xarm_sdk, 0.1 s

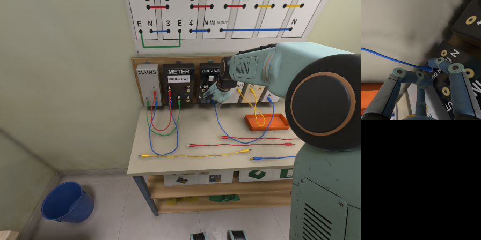R 619 10 86, 41 1 -91, 91 1 41, 30, tips 0 16 115, 23 13 146, -23 13 146. Base. Camera 75 205 535, 70 -4 -72, -6 -100 0
arm.set_servo_cartesian([619.4, 9.7, 85.7, 156.0, -0.4, 90.5])
arm.set_gripper_position(177)
arm.move_thumb(0.0, 15.9, 115.3)
arm.move_index(22.8, 12.8, 146.0)
arm.move_middle(-22.9, 12.9, 145.7)
base.move(0.0, 0.0, 0.0)

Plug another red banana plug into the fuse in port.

arm.set_servo_cartesian([592.5, 15.7, 96.7, 156.5, -0.5, 95.5])
arm.set_gripper_position(237)
arm.move_thumb(0.0, -19.1, 132.1)
arm.move_index(27.8, 15.8, 133.0)
arm.move_middle(-27.9, 15.9, 132.7)
base.move(0.2, 0.0, 0.0)
